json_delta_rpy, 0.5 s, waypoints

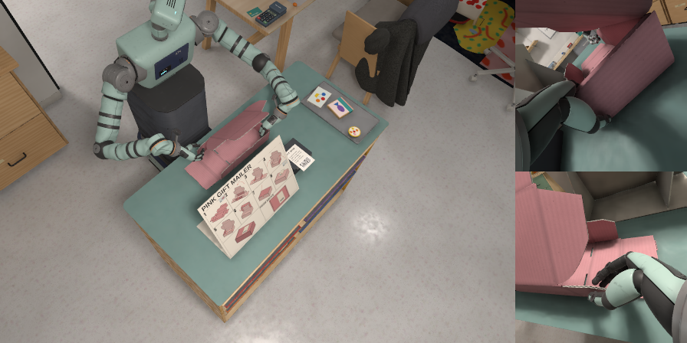R 491 -162 881, -16 85 -50, 90 -9 -43, 14, tips 11 27 104, 19 50 105, 4 56 105. L 610 118 835, -4 -15 -99, -1 99 -15, 4, tips 13 -36 103, 18 -52 104, 3 -53 104. Base. Camera 1184 -609 2239, -29 36 -89, 71 70 5

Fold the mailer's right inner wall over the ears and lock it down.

{"right": {"position": {"x": 10.8, "y": -43.4, "z": 4.4}, "rotation": {"roll": -0.3, "pitch": -10.7, "yaw": 8.5}, "grip": 0.44, "thumb": {"thumb_x": 0.9, "thumb_y": -10.9, "thumb_z": 0.2}, "index": {"index_x": -1.0, "index_y": 13.0, "index_z": 0.0}, "middle": {"middle_x": 0.0, "middle_y": 7.7, "middle_z": 0.4}}, "left": {"position": {"x": -0.3, "y": -0.1, "z": -2.6}, "rotation": {"roll": 0.0, "pitch": 0.4, "yaw": 0.1}, "grip": 0.00, "thumb": {"thumb_x": 3.8, "thumb_y": -24.2, "thumb_z": -13.5}, "index": {"index_x": -0.8, "index_y": 15.2, "index_z": -6.5}, "middle": {"middle_x": 0.2, "middle_y": 3.6, "middle_z": -2.1}}, "base": {"forward": 0.3, "left": 0.0, "turn_left": 0.0}}
